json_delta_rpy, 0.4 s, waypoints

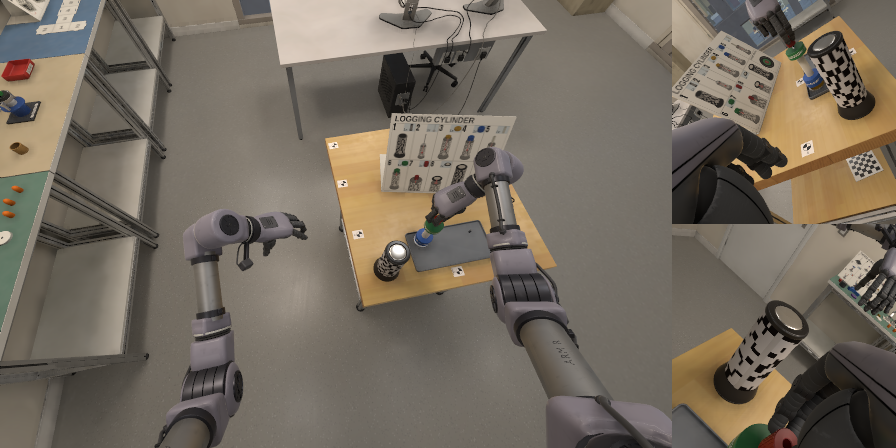R 489 -392 1071, 0 1 -100, -16 99 1, 15, tips 15 32 124, 22 59 125, 5 64 125, -12 43 56, -28 40 51. L 496 80 1104, 0 0 -100, -31 95 0, 96, tips 15 12 123, 26 -105 124, 5 -106 125, -16 -106 122, -40 -102 103. Base. Head -11 66. Camera 219 -12 1802, 40 -8 -91, -20 -98 0

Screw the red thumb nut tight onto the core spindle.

{"right": {"position": {"x": -0.4, "y": 0.1, "z": -4.1}, "rotation": {"roll": -0.1, "pitch": 0.0, "yaw": 0.0}, "grip": 0.00, "thumb": {"thumb_x": 2.3, "thumb_y": 20.9, "thumb_z": -7.8}, "index": {"index_x": -1.0, "index_y": -8.5, "index_z": -3.1}, "middle": {"middle_x": 0.0, "middle_y": -12.8, "middle_z": -5.8}, "ring": {"ring_x": 0.2, "ring_y": -0.7, "ring_z": 0.7}, "little": {"little_x": 0.4, "little_y": -0.7, "little_z": 0.5}}, "left": {"position": {"x": 0.0, "y": 0.1, "z": 0.1}, "thumb": {"thumb_x": 0.0, "thumb_y": -0.1, "thumb_z": 0.0}, "index": {"index_x": 0.0, "index_y": 0.1, "index_z": 0.0}, "middle": {"middle_x": 0.0, "middle_y": 0.1, "middle_z": 0.0}}, "base": {"forward": 0.0, "left": -0.2, "turn_left": 0.0}}
